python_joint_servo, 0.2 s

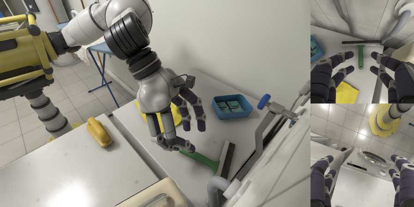R joints 111 33 -80 108 -67 104 140, 568 -162 964, 0 0 -100, -48 88 0, 202, tips 30 -117 235, 29 116 235, -29 116 235, -29 -116 235. L joints -54 144 57 72 -90 70 -33, 995 522 975, 50 25 -83, 42 -91 -2, 60, tips 29 43 235, 29 -43 235, -29 -43 235, -29 43 235. Torso joints 400. Camera 1188 292 1396, -62 37 -69, 54 84 -4
right.servo_j([1.945, 0.573, -1.402, 1.877, -1.177, 1.812, 2.452])
right.gripper.move(0.202)
right.move_thumb(0.030, -0.117, 0.235)
right.move_index(0.029, 0.116, 0.235)
right.move_middle(-0.029, 0.116, 0.235)
right.move_ring(-0.029, -0.116, 0.235)
left.servo_j([-0.944, 2.514, 1.001, 1.253, -1.564, 1.221, -0.570])
left.gripper.move(0.060)
left.move_thumb(0.029, 0.043, 0.235)
left.move_index(0.029, -0.043, 0.235)
left.move_middle(-0.029, -0.043, 0.235)
left.move_ring(-0.029, 0.043, 0.235)
torso.move(0.400)

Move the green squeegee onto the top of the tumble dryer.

right.servo_j([1.944, 0.574, -1.402, 1.877, -1.176, 1.811, 2.451])
left.servo_j([-0.974, 2.521, 0.972, 1.223, -1.660, 1.125, -0.505])
